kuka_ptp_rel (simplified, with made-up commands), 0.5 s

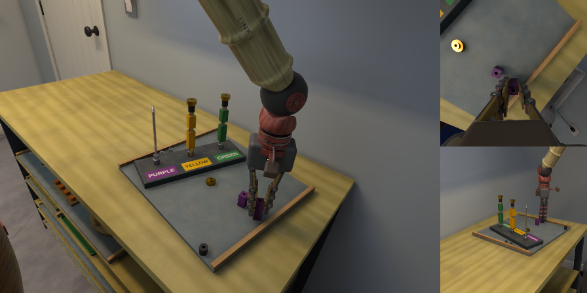R joints 39 39 31 69 0 40 -63, 551 -428 53, 0 0 -100, 39 -92 0, 20. Torso joints 322. Base. Camera 107 -547 496, 74 40 -54, 51 -85 8

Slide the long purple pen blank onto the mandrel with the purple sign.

PTP_REL {A1 -0.03, A2 -1.31, A3 -0.32, A4 0.63, A5 -0.01, A6 1.07, A7 0.03}
GRIP(13.5)
